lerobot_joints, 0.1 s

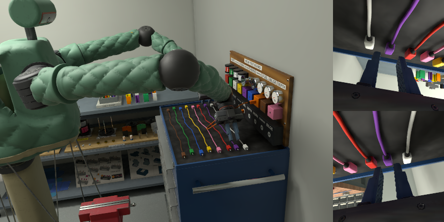R joints 101 39 -123 96 -104 103 -26, 797 -371 41, -11 -68 -72, 99 -15 0, 19. L joints 101 12 -124 82 81 -98 148, 875 92 41, 11 69 -72, -99 17 0, 28. Torso joints 761. Camera 293 -1282 587, 22 90 -37, 96 -28 -10
{"right_j1.pos": 101.3, "right_j2.pos": 39.3, "right_j3.pos": -122.8, "right_j4.pos": 96.0, "right_j5.pos": -103.6, "right_j6.pos": 103.1, "right_j7.pos": -26.0, "right_grip.pos": 17, "left_j1.pos": 100.7, "left_j2.pos": 12.3, "left_j3.pos": -123.5, "left_j4.pos": 81.8, "left_j5.pos": 81.1, "left_j6.pos": -98.0, "left_j7.pos": 147.7, "left_grip.pos": 25, "t1.pos": 761.4}

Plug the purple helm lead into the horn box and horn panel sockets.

{"right_j1.pos": 101.1, "right_j2.pos": 39.5, "right_j3.pos": -122.9, "right_j4.pos": 96.0, "right_j5.pos": -103.9, "right_j6.pos": 102.7, "right_j7.pos": -26.3, "right_grip.pos": 20, "left_j1.pos": 100.4, "left_j2.pos": 12.3, "left_j3.pos": -123.6, "left_j4.pos": 81.7, "left_j5.pos": 80.8, "left_j6.pos": -97.8, "left_j7.pos": 147.6, "left_grip.pos": 25, "t1.pos": 761.3}
